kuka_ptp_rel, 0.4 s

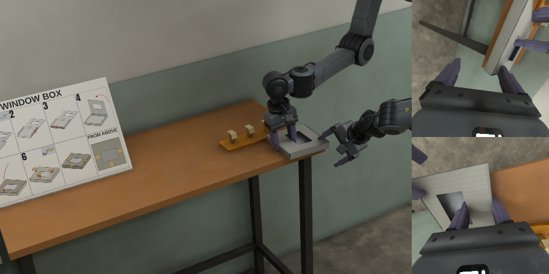R joints 13 0 -13 79 35 -99 74, 474 -204 817, -11 1 -99, 99 -12 -11, 50. L joints 37 22 -89 84 -19 -11 -52, 367 -106 799, 13 -74 -67, 11 -66 75, 86. Torso joints 523. Base. Camera 1454 1162 1709, -41 -79 -45, -86 50 -9

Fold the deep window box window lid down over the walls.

R: GRIP(57.9)
L: GRIP(85.7)
